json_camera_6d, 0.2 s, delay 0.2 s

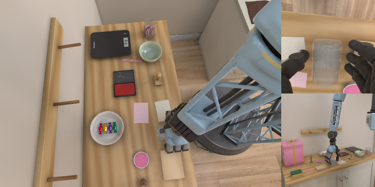R 133 171 713, 1 33 94, 14 93 -33, 82, tips 0 -54 176, 30 52 178, 0 51 178, -30 51 178. Camera 777, 0 -33 -94
{"arm": {"position": [0.133, 0.171, 0.713], "rotation": [0.990, -0.138, 0.039, 0.143, 0.934, -0.327], "gripper": 0.082, "thumb": [0.000, -0.054, 0.176], "index": [0.030, 0.052, 0.178], "middle": [0.000, 0.051, 0.178], "ring": [-0.030, 0.051, 0.178]}}

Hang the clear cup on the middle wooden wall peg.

{"arm": {"position": [0.139, 0.170, 0.712], "rotation": [0.960, -0.046, 0.275, 0.139, 0.934, -0.328], "gripper": 0.082, "thumb": [0.000, -0.054, 0.176], "index": [0.030, 0.052, 0.178], "middle": [0.000, 0.051, 0.178], "ring": [-0.030, 0.052, 0.178]}}
